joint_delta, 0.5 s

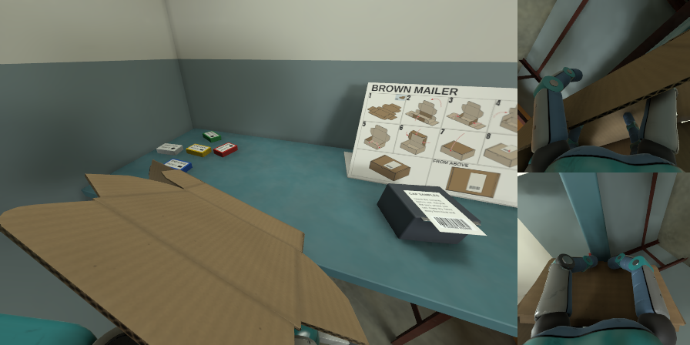R joints 34 7 -103 83 -46 -80 -10, 339 43 772, 91 30 -27, -40 78 -48, 30, tips 0 -21 121, 17 0 121, 0 23 121, -21 0 121. L joints 2 34 -72 103 -62 -67 12, 329 187 754, 93 1 -36, -2 100 -1, 80, tips 0 47 123, 47 0 124, 0 -47 123, -55 0 124. Torso joints 506. Base. Head 21 35. Camera 156 31 1118, 77 29 -57, 35 -94 0

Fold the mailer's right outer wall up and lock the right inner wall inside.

R501500501494501504503498t500500500i498500500m500498500r503500500 L513502514501529509490499t500499500i500500500m500500500r507500500 B500500500 E500500
